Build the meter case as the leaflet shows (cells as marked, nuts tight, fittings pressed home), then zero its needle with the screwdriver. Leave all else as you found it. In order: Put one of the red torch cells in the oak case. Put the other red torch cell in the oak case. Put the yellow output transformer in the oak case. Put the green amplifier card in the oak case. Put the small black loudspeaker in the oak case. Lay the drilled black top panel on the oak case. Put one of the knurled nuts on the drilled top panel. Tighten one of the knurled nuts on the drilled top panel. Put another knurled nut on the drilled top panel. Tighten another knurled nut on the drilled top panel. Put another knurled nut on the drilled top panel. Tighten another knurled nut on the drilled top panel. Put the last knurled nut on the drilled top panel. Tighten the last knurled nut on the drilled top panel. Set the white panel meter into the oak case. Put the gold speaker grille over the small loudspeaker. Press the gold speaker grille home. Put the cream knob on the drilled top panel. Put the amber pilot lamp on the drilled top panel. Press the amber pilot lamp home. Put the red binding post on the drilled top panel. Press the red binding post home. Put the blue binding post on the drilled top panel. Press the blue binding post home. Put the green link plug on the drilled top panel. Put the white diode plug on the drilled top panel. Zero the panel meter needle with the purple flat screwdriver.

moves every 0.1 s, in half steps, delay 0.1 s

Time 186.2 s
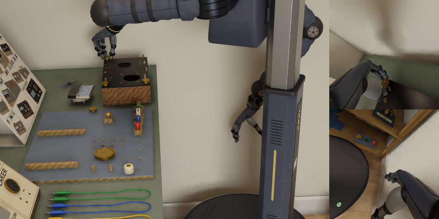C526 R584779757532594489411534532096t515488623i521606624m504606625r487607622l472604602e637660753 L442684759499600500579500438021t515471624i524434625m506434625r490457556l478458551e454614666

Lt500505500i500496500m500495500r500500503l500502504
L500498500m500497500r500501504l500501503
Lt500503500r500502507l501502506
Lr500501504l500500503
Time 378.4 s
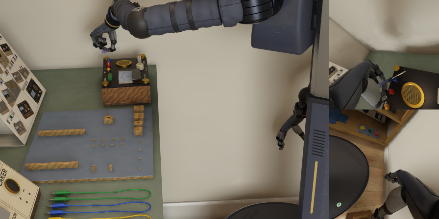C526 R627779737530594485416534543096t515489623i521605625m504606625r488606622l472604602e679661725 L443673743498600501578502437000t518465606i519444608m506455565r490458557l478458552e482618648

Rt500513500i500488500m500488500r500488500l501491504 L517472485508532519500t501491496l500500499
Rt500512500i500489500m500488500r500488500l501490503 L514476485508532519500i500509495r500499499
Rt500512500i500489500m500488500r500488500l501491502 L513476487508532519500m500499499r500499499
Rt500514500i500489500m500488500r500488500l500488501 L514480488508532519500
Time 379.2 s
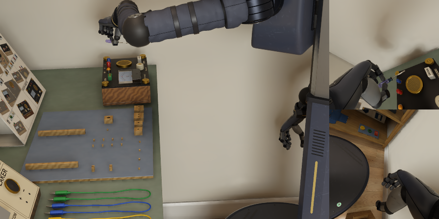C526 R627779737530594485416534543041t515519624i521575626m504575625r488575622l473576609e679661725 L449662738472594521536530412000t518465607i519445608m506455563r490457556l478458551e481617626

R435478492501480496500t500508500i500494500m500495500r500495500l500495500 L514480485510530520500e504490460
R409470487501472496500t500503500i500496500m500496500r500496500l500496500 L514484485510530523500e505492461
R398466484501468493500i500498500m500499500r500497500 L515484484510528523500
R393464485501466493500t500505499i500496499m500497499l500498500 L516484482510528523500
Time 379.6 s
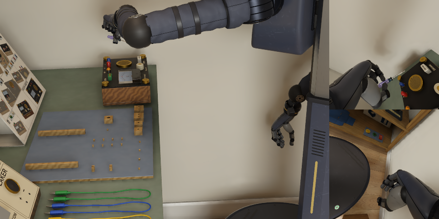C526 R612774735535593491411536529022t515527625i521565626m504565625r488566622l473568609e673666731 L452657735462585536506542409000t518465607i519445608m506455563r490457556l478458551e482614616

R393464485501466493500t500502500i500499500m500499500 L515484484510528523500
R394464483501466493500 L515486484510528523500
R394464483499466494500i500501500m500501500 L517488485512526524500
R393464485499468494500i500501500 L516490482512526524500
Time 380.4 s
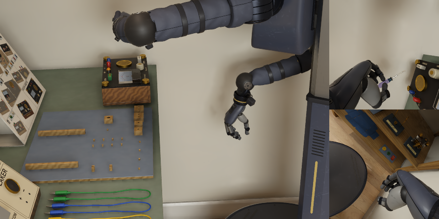C526 R569759729544589511412545488020t515529625i521564625m504564625r488565622l473567609e644680740 L458652729455563563458548423000t518465607i519445608m506455563r490457556l478458551e484609606

R406442487499466494500 L515498484512526524500
R410434488497470498500e406504526 L514500483512526524500
R419426490493474502500e419494538 L515502481510526526500
R430416496486484512500e447492535 L515504484510526526500
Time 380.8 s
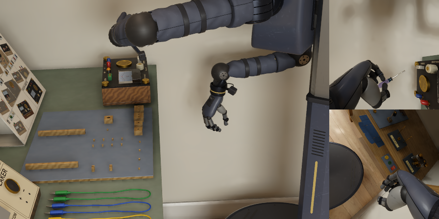C526 R549746726543588521419548467020t515529625i521564625m504564625r488565622l473567609e623683744 L461651726458548577435543437000t518465607i519445608m506455563r490457556l478458551e485609603

R440408499477494520500 L517506485512526524500
R452400500473498522500 L515508484512526524500
R458396502473498522500 L515508484512528524500
R458398505476500522500 L512510484512528524500
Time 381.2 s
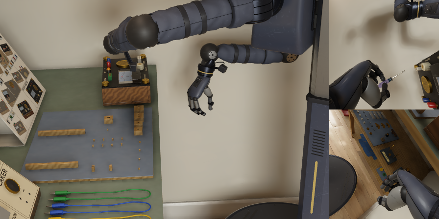C526 R535727725530595511417532454020t515529625i521564625m504564625r488565622l473567609e616681750 L465651722466534588417534455000t518465607i519445608m506455563r490457556l478458551e486610602

R455400508477500520500 L512512484510528523500
R447404509479498517500 L512514484510528523500
R438410508485494516500e441480527 L514516485510528523500
R425418508498488509500e412462545 L512518484510528520500
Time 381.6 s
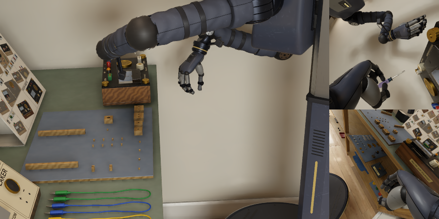C526 R524705726516599494414511449020t515529625i521564625m504564625r488565622l473567609e610679754 L468653719480521596405520476000t518465607i519445608m506455563r490457556l478458551e485612604

R418428507511482499500e386440561 L511522486508530519500
R417440509516482495500e383422566 L508526486508532519500
R420452511517484498500e397416557 L509528489506530518500
R436464511513488500500e424434529 L508532493504518511500
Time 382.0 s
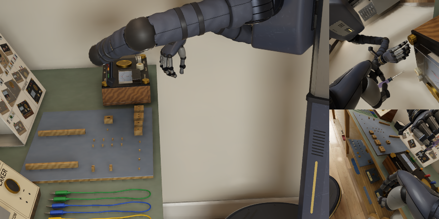C526 R507689728514599501421512440020t515529625i521564625m504564625r488565622l473567609e588667765 L472658716500513599400506499000t518465607i519445608m506455563r490457556l478458551e484614610

R457474507508492499500 L508536496
R479486501503496500500 L505524496
R493496499502498501500
hold
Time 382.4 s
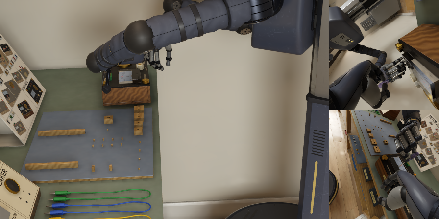C526 R497683729515599508425517436020t515529625i521564625m504564625r488565622l473567609e576657769 L473664714507511599400501507000t518465607i519445608m506455563r490457556l478458551e483617613

hold
hold
L500500500
hold
R503500500
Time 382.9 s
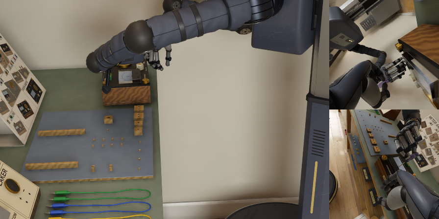C526 R497684730515599509425517436020t515529625i521564625m504564625r488565622l473567609e576657769 L473664714507511599400501507000t518465607i519445608m506455563r490457556l478458551e483617613

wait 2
R500500500
hold
R504500495500504500500
R507500488500514500500
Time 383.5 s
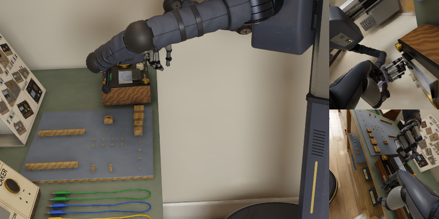C526 R497684730515599509425517436020t515529625i521564625m504564625r488565622l473567609e576658769 L473664714507511599400501507000t518465607i519445608m506455563r490457556l478458551e483617613

R513500480500522500500
R515498474500530500500
R514500473500530500500
R510500477500524500500
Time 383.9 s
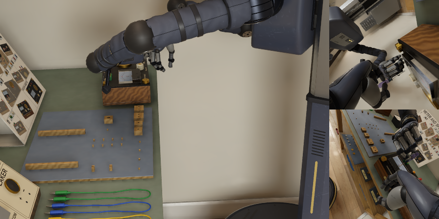C526 R499684726516599506416517448020t515529625i521564625m504564625r488565622l473567609e578660767 L473664715507511599400501507000t518465607i519445608m506455563r490457556l478458551e483617613

R507500485500516500500
Lt500491495
hold
hold
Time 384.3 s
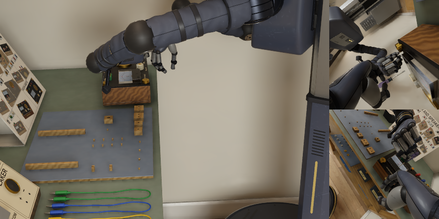C526 R501684722516599504410517459020t515529625i521564625m504564625r488565622l473567609e579663765 L473664714507511599400501507000t518465607i519445608m506455563r490457556l478458551e483617613

L500502500496502505500
L500506500491502508500
L503506500490502510500
L503506500491502508500
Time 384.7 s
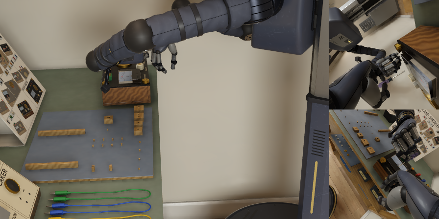C526 R501684722516599504410517459020t515529625i521564625m504564625r488565622l473567609e579662765 L473665715508514599400498508000t518465607i519445608m506455563r490457556l478458551e483616614

L501506498494502505500
L502504501
L500502500
L500502500
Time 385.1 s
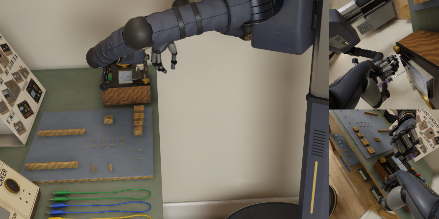C526 R501684722516599504410517459020t515529625i521564625m504564625r488565622l473567609e579662765 L473666714508519598401495509000t518465607i519445608m506455563r490457556l478458551e483615614

L500502500
hold
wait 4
L501498498
hold
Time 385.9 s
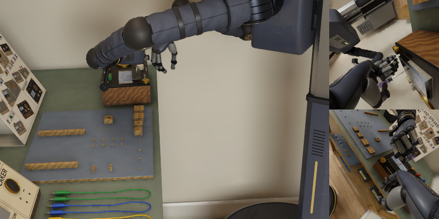C526 R501684722516599504410517459020t515529625i521564625m504564625r488565622l473567609e579662765 L473667714508519598401495509000t518465607i519445608m506455563r490457556l478458551e483615614

hold
hold
L500502500
L502504501
hold
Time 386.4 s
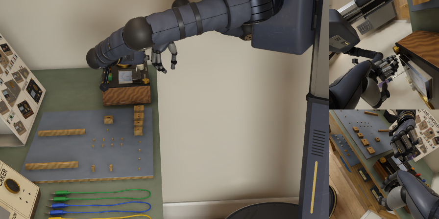C526 R501684722516599504410517459020t515529625i521564625m504564625r488565622l473567609e579662765 L473667714508519598401495509000t518465607i519445608m506455563r490457556l478458551e483615614

L500502500
hold
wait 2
L502498501
L502494501e498490503
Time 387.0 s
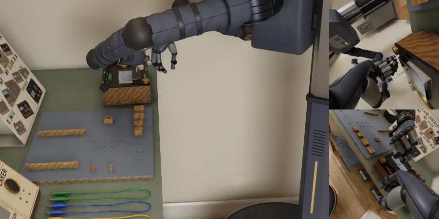C526 R501684722516599504410517459020t515529625i521564625m504564625r488565622l473567609e579662765 L474667714508519598401495509000t518465607i519445608m506455563r490457556l478458551e483615614

L500492500
L500492500
hold
L500502500
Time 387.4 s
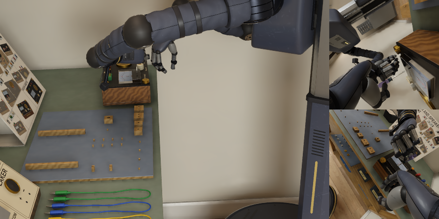C526 R501684722516599504410517459020t515529625i521564625m504564625r488565622l473567609e579662765 L474666714508519598401495509000t518465607i519445608m506455563r490457556l478458551e482614614

hold
L500504500
hold
hold
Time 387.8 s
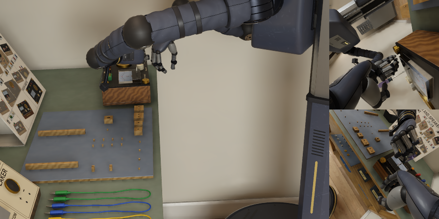C526 R501684722516599504410517459020t515529625i521564625m504564625r488565622l473567609e579662765 L473667714508519598401495509000t518465607i519445608m506455563r490457556l478458551e482614614

hold
L502502501
hold
L500504500
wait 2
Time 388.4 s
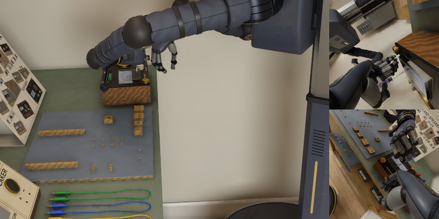C526 R501684722516599504410517459020t515529625i521564625m504564625r488565622l473567609e579662765 L474667714508519598401495509000t518465607i519445608m506455563r490457556l478458551e482615614

hold
hold
L500500500500502500500
L500500500500506500500
L500500500500512500500
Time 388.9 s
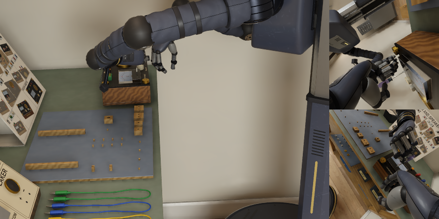C526 R501684722516599504410517459020t515529625i521564625m504564625r488565622l473567609e579662765 L474667714509519598401495510000t518465607i519445608m506455563r490457556l478458551e482615615

L500500500500516500500
L498500499500516500500
L500500500500516500500
L500500500500516500500
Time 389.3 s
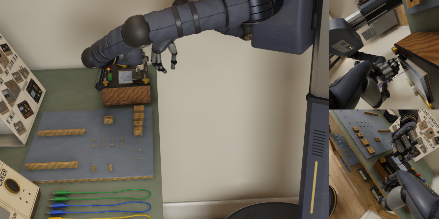C526 R501684722516599504410517459020t515529625i521564625m504564625r488565622l473567609e579662765 L474668714520519596402495521000t518465607i519445608m506455563r490457556l478458551e481615620

L500500500500516500500
L499500502500516500500
L499500502500516500500
L500500500500514500500
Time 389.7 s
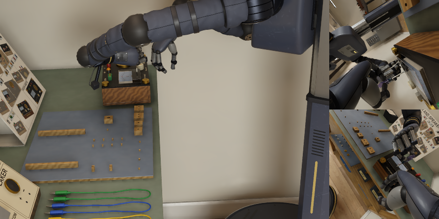C526 R501684722516599504410517459020t515529625i521564625m504564625r488565622l473567609e579662765 L474668714532519593406495533000t518465607i519445608m506455563r490457556l478458551e481617627

L500500500500508500500
hold
hold
hold
Lt499491495
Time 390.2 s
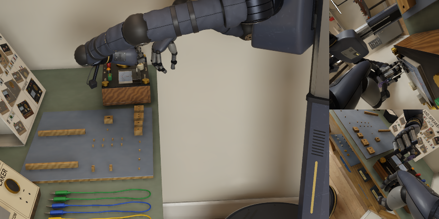C526 R501684722516599504410517459020t515529625i521564625m504564625r488565622l473567609e579662765 L474668714536519591408495538000t518465607i519445608m506455563r490457556l478458551e481618631

hold
hold
L500500500500504500500
L500500500500508500500
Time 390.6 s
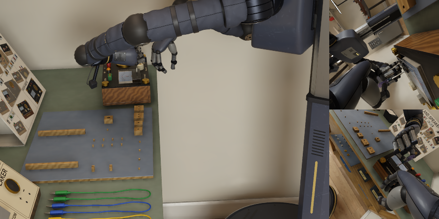C526 R501684722516599504410517459020t515529625i521564625m504564625r488565622l473567609e579662765 L474668714537519591408495538000t517465607i519445608m506455563r490457556l478458551e481618631

hold
hold
hold
L500500500
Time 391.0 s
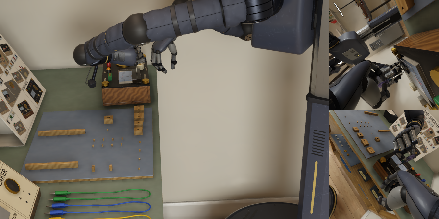C526 R501684722516599504410517459020t515529625i521564625m504564625r488565622l473567609e579662765 L474668714540519590409495541000t517465607i519445608m506455563r490457556l478458551e481618633

hold
hold
hold
L500496500
L500494500
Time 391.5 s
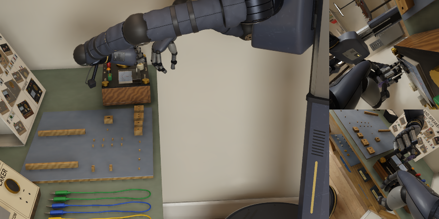C526 R501684722516599504410517459020t515529625i521564625m504564625r488565622l473567609e579662765 L474668714539519590409495541000t517465607i519445608m506455563r490457556l478458551e481618633

L500492500
L500492500
L500494500
hold
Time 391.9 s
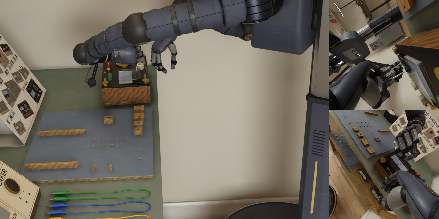C526 R501684722516599504410517459020t515529625i521564625m504564625r488565622l473567609e579662765 L474666714539519590409495541000t517465607i519445608m506455563r490457556l478458551e481617632

hold
R505496487501506488500e480486502 L499480502502502504500
R510496475503514477500e463472502 L498462503504504508500
R512498471505518471500e455462503 L494464505509506517500
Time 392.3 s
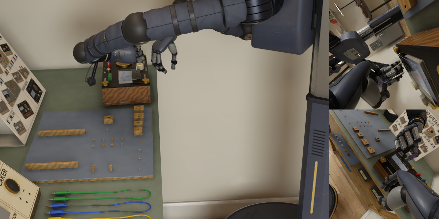C526 R502683720522597504410522462020t515529625i521564625m504564625r488565622l473567609e575659765 L474663714540519590409493542000t517465607i519445608m506455563r490457556l478458551e480615631

R517504472503518470500e459462506 L489476507513508528500
R529518472498514476500e480474512 L489484511515510532500
R545536472495510484500e505492519 L489484511515512532500
R557560479492506491500e538518520 L490486513515512532500
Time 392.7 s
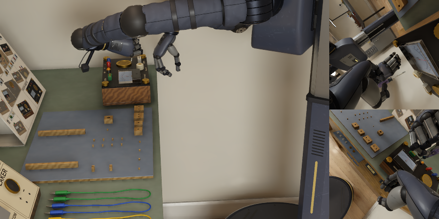C526 R508686714541591502412540473020t515529625i521564625m504564625r488565622l473567609e571654767 L472658716542518589416471546000t517465607i519445608m506455563r490457556l478458551e480610631

R567578486490502497500e564544512 L490486513517512534500
R568588494488500499500e582556506 L489488511514514534500
R566590500489498501500 L487488510513514533500
R563590506489498501500 L487488510513514533500
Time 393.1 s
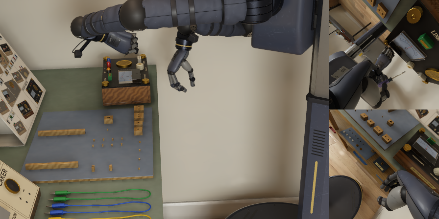C526 R521703711543590494413540471020t515529625i521564625m504564625r488565622l473567609e587664770 L469656718546519587431446549000t517465607i519445608m506455563r490457556l478458551e479605633

R565590508487500500500 L489490511513514533500
R569588509487500500500 L489490511513514533500e499474504
R574584512488500499500 L489490511513514533500
R577578515493504499500 L487492510510516533500
